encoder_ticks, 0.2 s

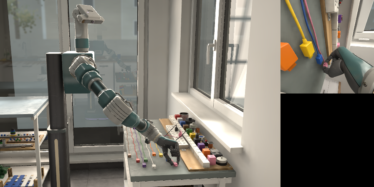R joints 49 53 -93 102 -5 -79 58, 509 -312 815, 12 -71 -69, 99 14 3, 5, tips 15 32 124, 16 60 125, 6 44 66, -9 41 59, -21 40 53. Torso joints 765. Base. Camera 187 -1615 1434, 11 97 -20, 99 -11 1
2603,2650,986,3212,1993,1149,2703,5,15,32,124,16,60,125,6,44,66,-9,41,59,-21,40,53,765,0,0,2048

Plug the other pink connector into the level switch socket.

2629,2683,1003,3262,2029,1145,2683,0,15,41,122,17,53,123,6,45,64,-10,42,58,-21,41,52,766,0,0,2048
